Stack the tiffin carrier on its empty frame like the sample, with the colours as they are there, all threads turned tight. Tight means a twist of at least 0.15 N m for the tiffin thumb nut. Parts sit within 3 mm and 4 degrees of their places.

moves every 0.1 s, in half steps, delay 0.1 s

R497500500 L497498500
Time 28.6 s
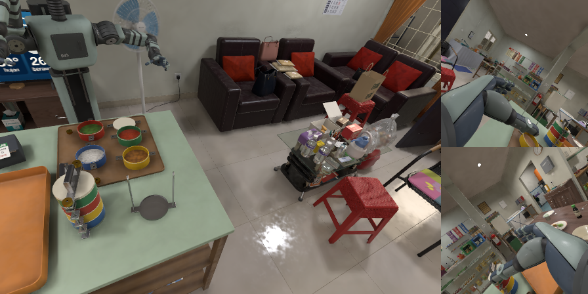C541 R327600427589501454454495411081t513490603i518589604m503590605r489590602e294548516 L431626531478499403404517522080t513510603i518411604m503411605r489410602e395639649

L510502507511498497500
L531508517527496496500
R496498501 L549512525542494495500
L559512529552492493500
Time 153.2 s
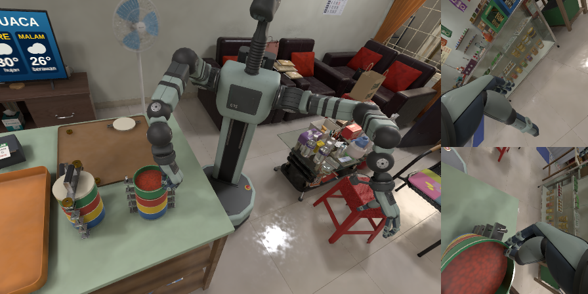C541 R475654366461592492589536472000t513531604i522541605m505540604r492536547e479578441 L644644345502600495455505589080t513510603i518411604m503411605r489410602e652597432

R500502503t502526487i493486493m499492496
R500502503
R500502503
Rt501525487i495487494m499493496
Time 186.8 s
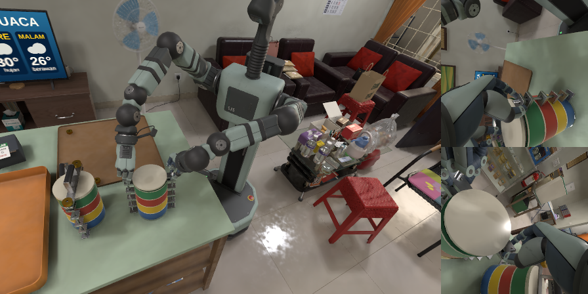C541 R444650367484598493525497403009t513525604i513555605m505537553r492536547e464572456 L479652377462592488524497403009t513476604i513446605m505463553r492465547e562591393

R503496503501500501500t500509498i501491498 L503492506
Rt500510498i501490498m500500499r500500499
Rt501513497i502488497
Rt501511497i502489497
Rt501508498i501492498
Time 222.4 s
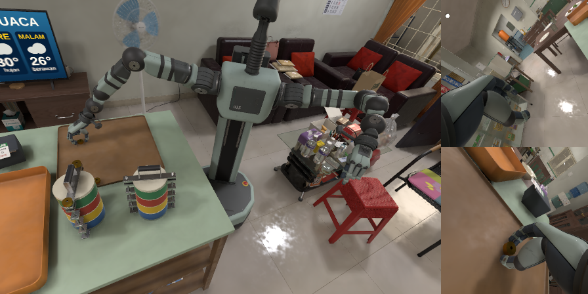C541 R359696448500600500411500454027t513519605i520559605m505559605r492534556e426596471 L616622367484594470544534583025t512487604i513435605m505464562r492466555e667598461

Rt500499500m500498500r499500500
Rt500502500i500496500m500496500r499500500
Rt500503500r500500501
Rt500503500i500499500m500499500r501500500
Rt501510498i500496499m500496499r501500498
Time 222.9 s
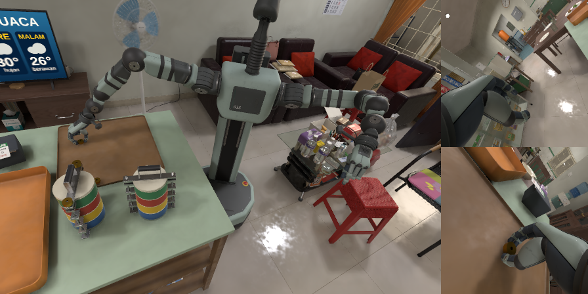C541 R359696448500600500411500454021t513522604i520556605m505555605r491534556e426596471 L616622367484594470544534583025t512487604i513435605m505464562r492466555e667598461

Rt501516495i499493498m500493497
Rt501516495i499492498m500492497r500500497
Rt501516495i499490497m499491496
Rt501514496m499491497r500500498
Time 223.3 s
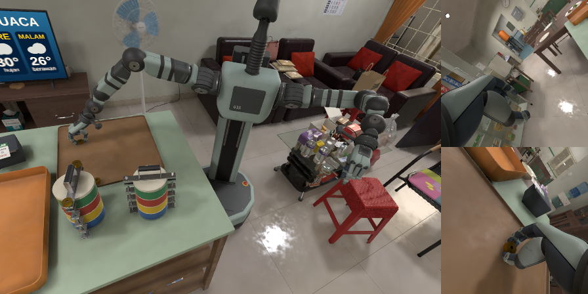C541 R359696448500600500411500454018t513525604i520556605m506555605r492534553e426596471 L616622367484594470544534583025t512487604i513435605m505464562r492466555e667598461

Ri499491497m499492497r500500498
Rt501513496i499492498m500493498r500500498
R501498504m500494498r500500498
Rt501512497i499493498r500500498
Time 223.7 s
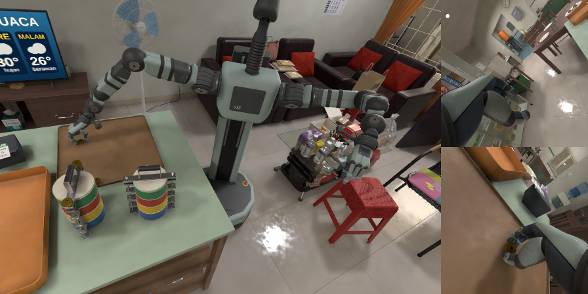C541 R359696448500600500411500454018t513524604i520555605m505554605r492534551e426596471 L616622367484594470544534583025t512487604i513435605m505464562r492466555e667598461

Rt501511497m500495498r500500498
Ri499494498r500501498
Rt501510497
R501484501m500496499
R501460501t501510498r499501499
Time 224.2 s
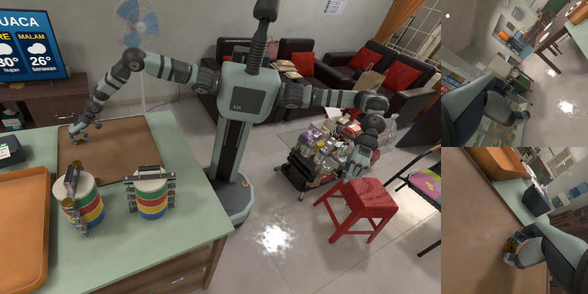C541 R359695449500600500411500454018t513523604i520555605m505554605r492535548e426595471 L616622367484594470544534583025t512487604i513435605m505464562r492466555e667598461

R516440490500494500500m500496498
R540432475499486501500e531438489
R561434460496478504500
R575442451494472506500i499495499m500496499
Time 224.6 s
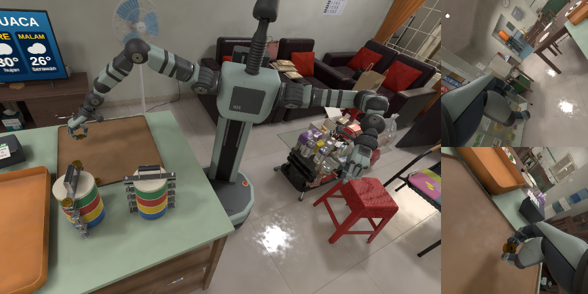C541 R364683444499600499415499447018t513523605i520555605m505554605r491536547e430586469 L616622367484594470544534583025t512487604i513435605m505464562r492466555e667598461

R581448449494468506500t501510497
R580450447493468504500t501509497
R580452447494468503500t501508498i499495499
R580452447494468503500e550462474
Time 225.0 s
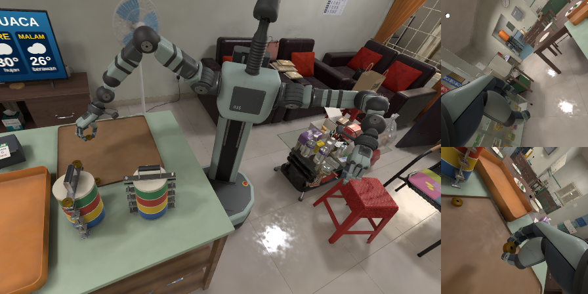C541 R382672432496600494430492429019t513523604i520555605m505554605r491536547e440574466 L617622367484594470544534583025t512487604i513435605m505464562r492466555e667598461

R580450447493468504500t501509498e551466472
R580450447493468504500
R581450449494468503500
R581452449494468503500m500497499
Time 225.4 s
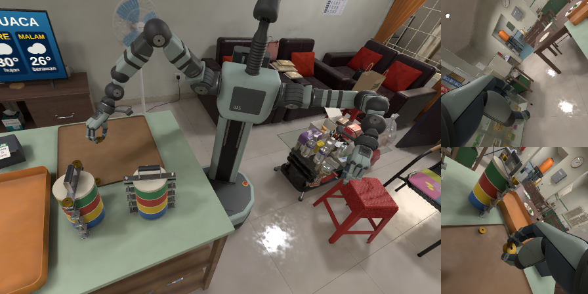C541 R400661420494599488450487414019t513523604i520555605m505554605r491536547e451565462 L617622367484594470544534583025t512487604i513435605m505464562r492466555e667598461

R580452447493468501500e551478478
R578452446493468501500e553482477
R578452446493470501500e547480491
R578450449492470500500e540480500
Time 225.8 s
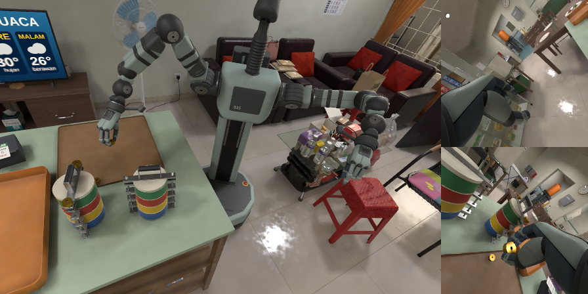C541 R418650407496598482473482406019t513523604i520555605m505554605r491536547e463559459 L617622367484594470543534583025t512487604i513435605m505464562r492466555e667598461

R580450450492468500500
R577452450492468500500
R577452447492468500500
R578452446492468500500t501508498
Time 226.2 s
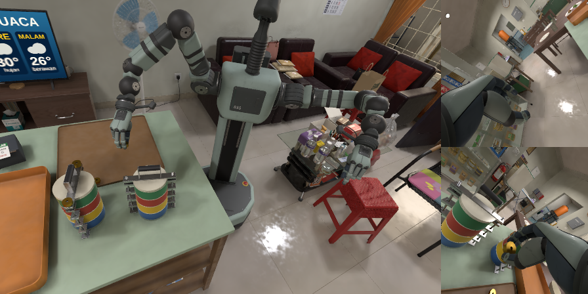C541 R436640395501597476496476403019t513523604i520555605m505554605r491536547e471555459 L617622367484594470544534583025t512487604i513435605m505464562r492466555e667598461

R577452447492468500500
R576452448493468499500
R574452450493470499500
R570456451493472499500
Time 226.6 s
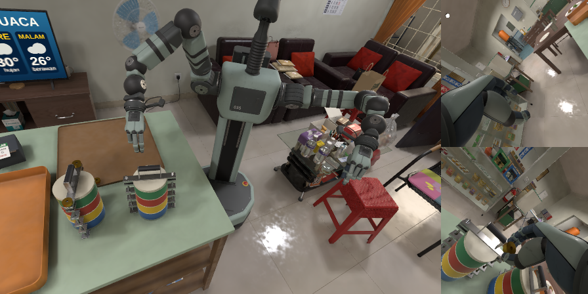C541 R453629383508596471520470407019t513523604i520555605m505554605r491536547e477553459 L617622367484594470543534583025t512487604i513435605m505464562r492466555e667598461

R558462460493476499500
R543472472494482500500
R524484485497490500500
R507494496499496499500
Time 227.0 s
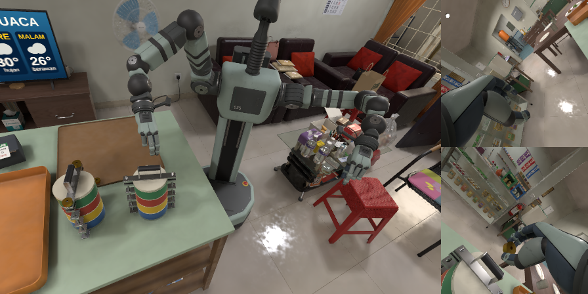C541 R466622374513594469535467412019t513523604i520555605m505554605r491536547e480553457 L617622367484594470543534583025t512487604i513435605m505464562r492466555e667598461

hold
R497498503
hold
hold
hold
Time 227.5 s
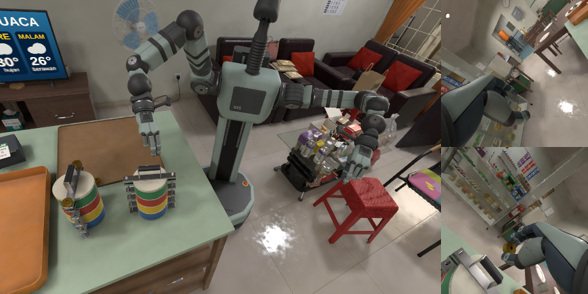C541 R466621374513594469535466413019t513523604i520555605m505554605r491536547e479553457 L617622367484594470543534583025t512487604i513435605m505464562r492466555e667598461

R497500503
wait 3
Lt500501501i500499501m500500501
Lt500506502i501493502m499499510
Lt500514501i504487501m499488529
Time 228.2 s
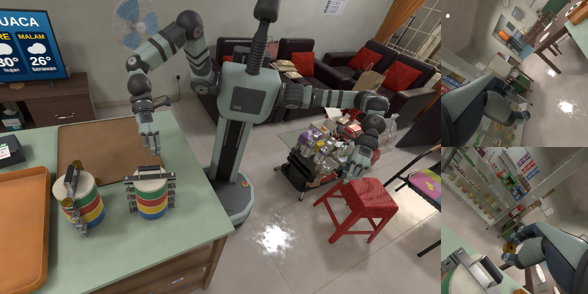C541 R466622374513594469535466413019t513523604i520555605m505554605r491536547e479553457 L617622367484594470543534583028t512489605i513432606m505464565r492466555e667598461

Lt500519499i506481498m499463539
Lt501517498i504485498m500452531
Li503490498m501465514
Li502496499m501479501
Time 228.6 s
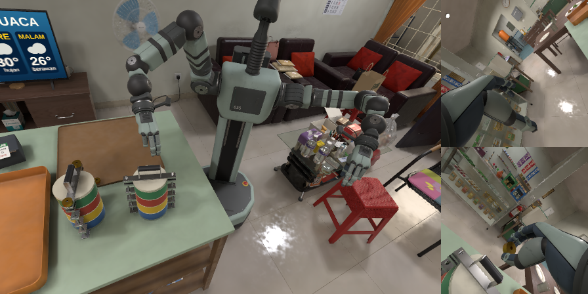C541 R466622374513594469535466413019t513523604i520555605m505554605r491536547e479553457 L617622367484594470544534583076t513508604i518413605m504425606r492466555e667598461

Lm501490499
Lt500501500
hold
B500500498
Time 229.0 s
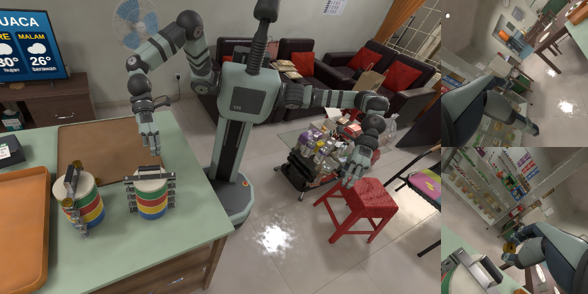C541 R466622374513594469535466413019t513523604i520555605m505554605r491536547e479553457 L617622367484594470544534583080t513511603i520413605m505411605r492466555e667598461

B501501493
B501502485
B501503476
B502504468
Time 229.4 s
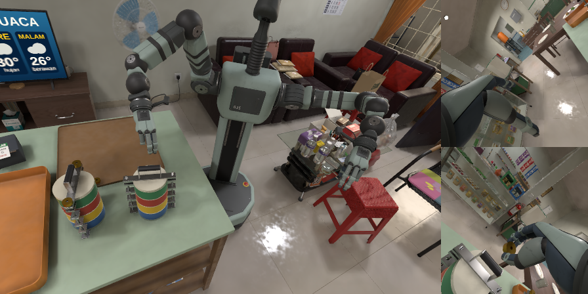C541 R462622376512594469532466412019t513523604i520555605m505554605r491536547e478553459 L613622364483594470546534582080t513511603i520413605m505410605r492466555e667598458

B503506461
B503507455
B503507448
B504507442
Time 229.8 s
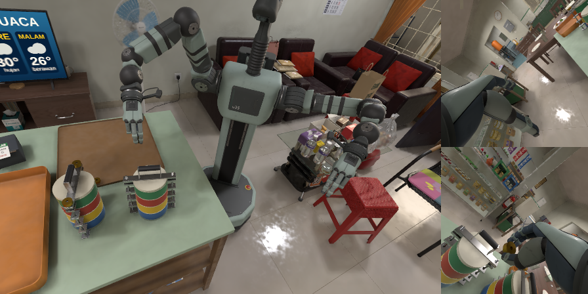C541 R449622387508594467521466408019t513523604i520555605m505554605r491536547e476553466 L597622356479594473556534575080t513511603i520413605m505410605r492466555e663598443

B504508437
B504509432
B505510428
B506510425
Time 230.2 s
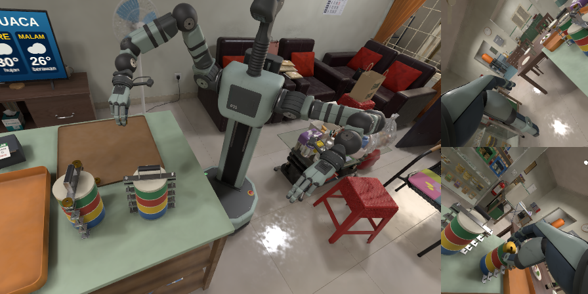C541 R428622411500594466499466406019t513523604i520555605m505554605r491536547e472553482 L565622346473594478572534560080t513511603i520413605m505410605r492466555e648598414

B506510422
B505510420
B505510419
B506511419
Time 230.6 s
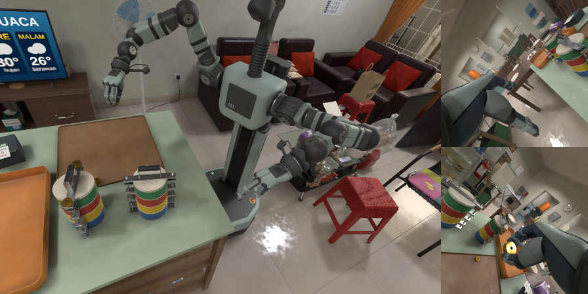C541 R414622436493594467479466408019t513523604i520555605m505554605r491536547e473553495 L534622343469594484583534543080t513511603i520413605m505410605r492466555e633598395

B506511420
B505510423
B505510425
B505510427
